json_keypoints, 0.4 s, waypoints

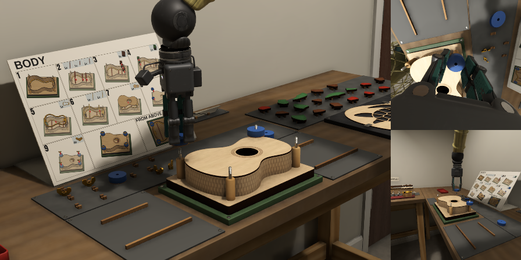R 669 -14 1017, 0 0 -100, 75 -66 0, 37. Base. Camera -67 938 1437, 56 -76 -33, -82 -58 -4
{"arm": {"points": [668.7, -14.0, 1136.8, 647.3, 5.2, 1016.9, 689.9, -32.3, 1016.7]}, "base": [0.0, 0.0, 0.000]}

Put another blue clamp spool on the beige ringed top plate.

{"arm": {"points": [668.3, -14.0, 1132.6, 651.2, 2.0, 1012.6, 686.2, -29.5, 1012.6]}, "base": [0.1, 0.0, 0.000]}
